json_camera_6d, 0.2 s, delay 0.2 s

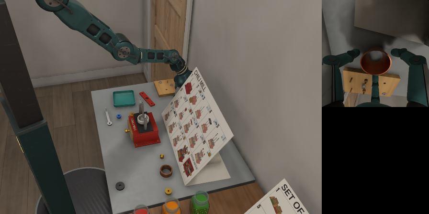R 110 -53 1531, -2 74 67, -100 -6 4, 86, tips 0 -51 152, 44 26 153, -44 26 152. Base. Camera 1025, 3 -74 -67
{"arm": {"position": [0.110, -0.053, 1.531], "rotation": [-0.070, 0.666, -0.743, -0.997, -0.063, 0.037], "gripper": 0.086, "thumb": [0.000, -0.051, 0.152], "index": [0.044, 0.026, 0.153], "middle": [-0.044, 0.026, 0.152]}, "base": [0.000, 0.000, 0.000]}

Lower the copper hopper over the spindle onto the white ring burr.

{"arm": {"position": [0.110, -0.053, 1.531], "rotation": [-0.070, 0.665, -0.743, -0.997, -0.063, 0.037], "gripper": 0.070, "thumb": [0.000, -0.042, 0.152], "index": [0.038, 0.021, 0.153], "middle": [-0.038, 0.022, 0.152]}, "base": [0.000, 0.000, 0.000]}
